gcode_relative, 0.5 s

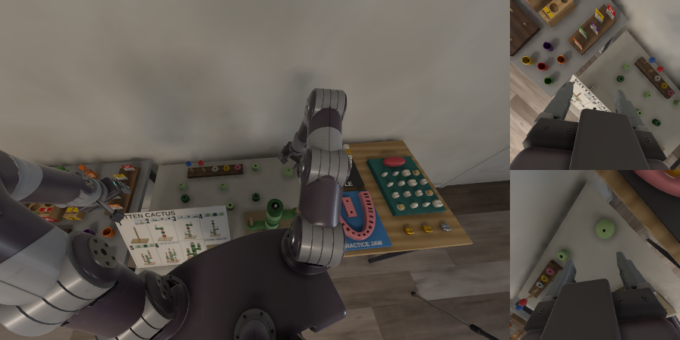R 481 -376 165, 22 6 -97, -77 -60 -21, 78. L 413 315 382, 40 15 -90, 35 -94 0, 78. Base. Head -20 57. Camera 9 -25 946, 51 -19 -84, -34 -94 0

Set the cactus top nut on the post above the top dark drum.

T1 G91 G1 X17.5 Y-28.3 Z-63.6 A-2.5 B7.6 C18.1 S77.9
T2 G91 G1 X-0.3 Y0.2 Z0.1
